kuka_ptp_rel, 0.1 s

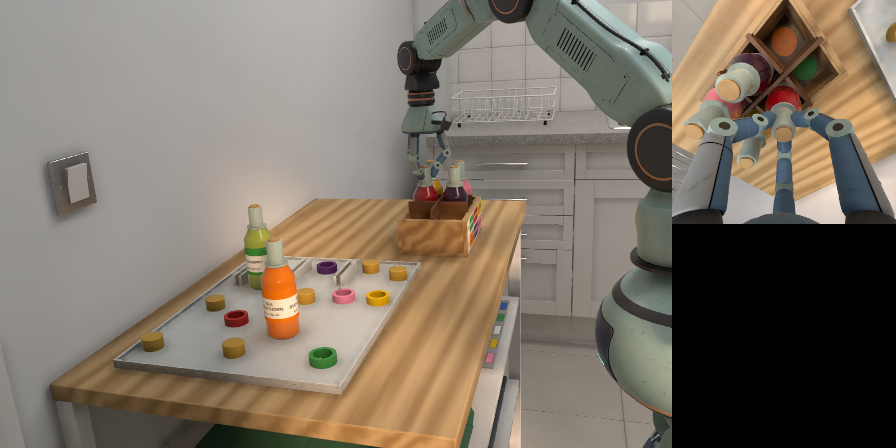R joints 42 42 68 5 66 -61, 454 -409 162, -1 2 -100, 96 29 0, 19, tips 0 -18 145, 15 9 146, -14 9 145. Torso joints 304. Base. Camera 127 1021 478, 34 -90 -28, -94 -34 -8

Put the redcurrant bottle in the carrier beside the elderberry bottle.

GRIP(18.3)
SET_thumb({thumb_x -0.5, thumb_y -7.0, thumb_z 5.5})
SET_index({index_x 7.3, index_y 4.7, index_z 9.5})
SET_middle({middle_x -8.0, middle_y 3.8, middle_z 8.8})
